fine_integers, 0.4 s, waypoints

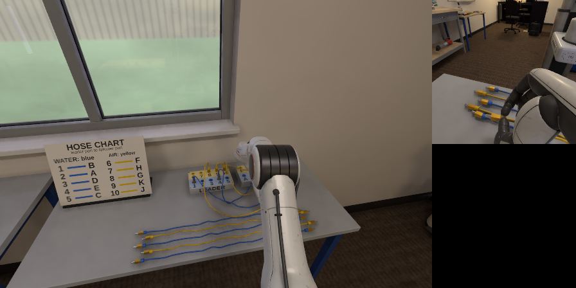R 560 -267 54, 0 -53 -85, -100 0 0, 0, tips 23 52 155, 26 79 159, 9 63 89, -14 60 80, -31 60 73. Base. Camera 30 140 774, 82 -15 -56, -18 -98 0
55974,-26671,5419,19078,-19073,5404,0,2278,5208,15519,2568,7876,15858,930,6298,8938,-1444,5991,8002,-3111,5977,7267,0,0,0

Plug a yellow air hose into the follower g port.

56435,-26585,7590,19118,-19457,5509,13,2749,7375,14310,3033,5629,14355,931,6403,8929,-1486,6020,8012,-3030,5920,7294,-1,4,0
